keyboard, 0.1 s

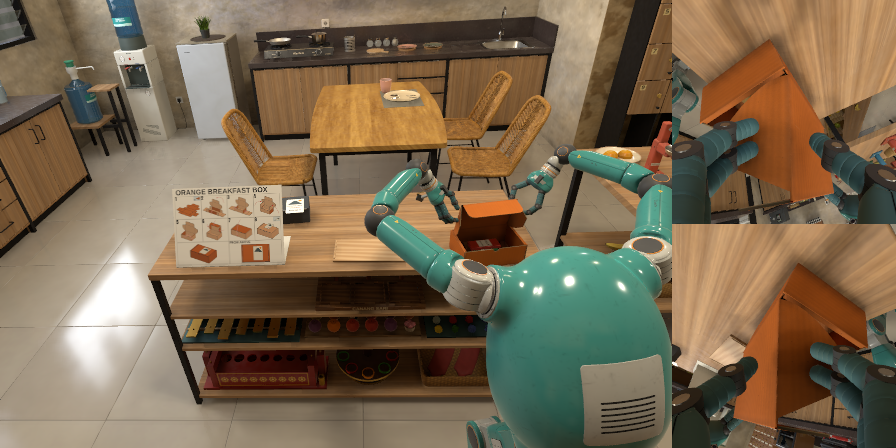R 615 841 1372, -61 78 -13, 57 32 -75, 47, tips 0 -33 146, 12 31 147, -12 31 147. L 378 840 1345, 62 78 2, 39 -32 86, 45, tips 0 32 146, 12 -30 147, -12 -31 147. Base. Camera 1813, -3 54 84, 100 6 0

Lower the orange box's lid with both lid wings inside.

R> a4 s2 x9 thumb 0 5 -1 index 0 -3 0 middle 0 -3 -1 L> d5 s1 x6
